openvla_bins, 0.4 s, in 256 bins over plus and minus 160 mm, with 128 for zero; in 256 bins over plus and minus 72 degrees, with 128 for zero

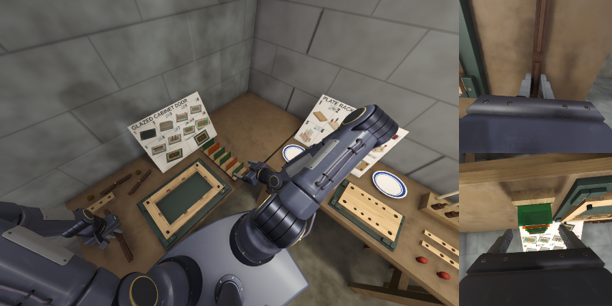R 70 80 783, -58 -13 80, -71 58 -41, 98. L -500 355 678, 0 58 81, -71 57 -41, 17. Base. Camera 768, 0 -58 -81

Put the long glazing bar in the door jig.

128 128 128 128 128 128 227 177 66 138 128 150 158 23 128 128 128
